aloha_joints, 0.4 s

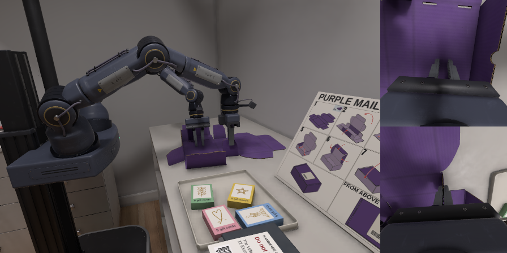R joints -5 66 1 52 -25 66 23, 640 -152 64, -1 -3 -100, -12 -99 3, 2. L joints 5 68 29 78 -40 46 -59, 539 -3 17, -3 -32 -95, -99 11 -1, 20. Torso joints 510. Base. Camera 355 -976 387, 14 95 -28, 98 -17 -8
[0.087, 1.180, 0.505, 1.366, -0.692, 0.808, -1.027, 0.18, -0.088, 1.155, 0.015, 0.916, -0.429, 1.151, 0.404, 0.02, 0.510, 0.000, 0.000, 0.000]

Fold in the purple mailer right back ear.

[0.089, 1.197, 0.497, 1.369, -0.699, 0.797, -1.030, 0.18, -0.072, 1.100, 0.049, 1.008, -0.459, 1.101, 0.428, 0.00, 0.510, 0.000, 0.000, 0.000]
